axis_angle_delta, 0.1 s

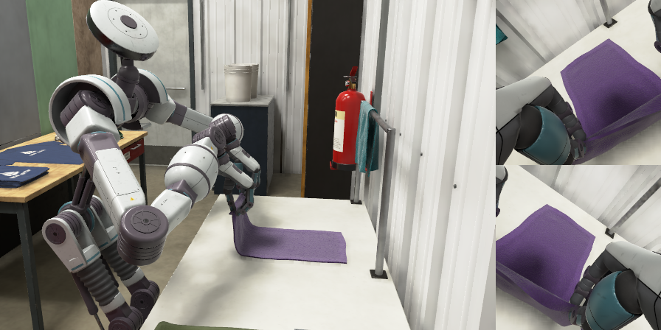R 494 -79 967, -14 0 -99, 99 2 -14, 0, tips 23 51 151, 29 73 154, 6 69 153. L 490 116 966, -15 0 -99, -99 -2 15, 0, tips 21 -54 151, 27 -71 154, 6 -65 152. Base. Camera 739 -1475 1502, -14 96 -26, 99 15 0

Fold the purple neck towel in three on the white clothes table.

right position: 1.8 0.1 -0.3; rotation: -0.03 1.00 0.00 1.1; thumb: 0.2 2.7 -1.2; index: 0.0 -2.1 -0.9; middle: 0.1 -0.7 -0.4
left position: 1.7 0.2 -0.3; rotation: -0.03 1.00 0.00 1.1; thumb: 0.4 -2.6 -1.2; index: 0.1 2.1 -0.9; middle: 0.0 0.5 -0.3
base: 0.0 0.0 0.0
